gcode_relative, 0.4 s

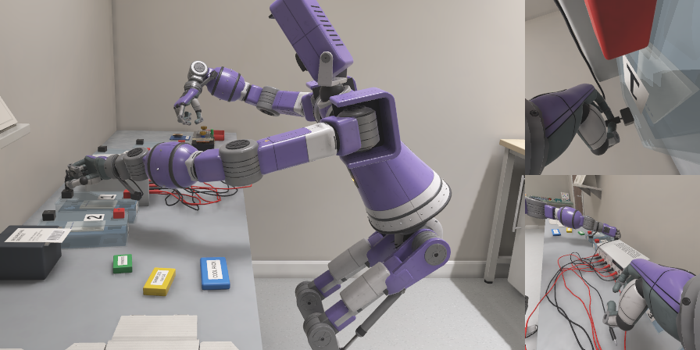R 521 -361 173, -29 29 -91, 71 70 0, 10, tips 17 29 107, 18 65 108, 7 44 74, -10 40 66. L 840 103 99, 90 30 -30, -33 94 -6, 0, tips 17 -37 106, 19 -56 108, 6 -45 63, -10 -43 56. Base. Camera 430 1479 518, -8 -96 -27, -100 8 4

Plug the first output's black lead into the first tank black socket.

T1 G91 G1 X0.0 Y0.0 Z0.0 A0.0 B0.0 C0.0 S9.7
T2 G91 G1 X-0.8 Y0.2 Z-9.0
